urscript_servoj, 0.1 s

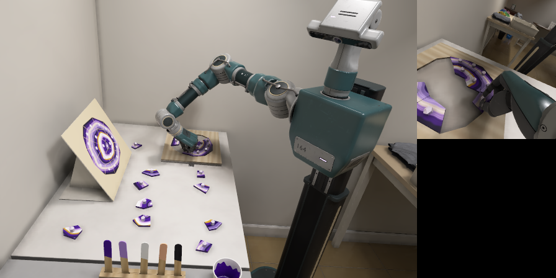R joints 53 97 -94 91 98 -90 -147, 152 -560 837, -18 -25 -95, -81 58 0, 5, tips 15 32 124, 16 59 126, 7 44 65, -11 43 58, -22 41 52. Torso joints 715. Base. Camera 805 391 1512, -55 -69 -47, -81 58 10
servoj([0.9255, 1.6953, -1.6402, 1.5961, 1.7146, -1.5676, -2.5664])
rq_move(243)
set_thumb([0.015, 0.032, 0.124])
set_index([0.016, 0.059, 0.126])
set_middle([0.007, 0.044, 0.065])
set_ring([-0.011, 0.043, 0.058])
set_little([-0.022, 0.041, 0.052])
set_torso([0.715])
set_base([0.000, 0.000, 0.0000])

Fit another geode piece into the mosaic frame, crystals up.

servoj([0.9329, 1.7119, -1.6233, 1.6115, 1.7134, -1.5914, -2.5640])
rq_move(231)
set_thumb([0.015, 0.029, 0.124])
set_index([0.015, 0.063, 0.126])
set_middle([0.007, 0.044, 0.066])
set_ring([-0.010, 0.043, 0.059])
set_little([-0.021, 0.042, 0.052])
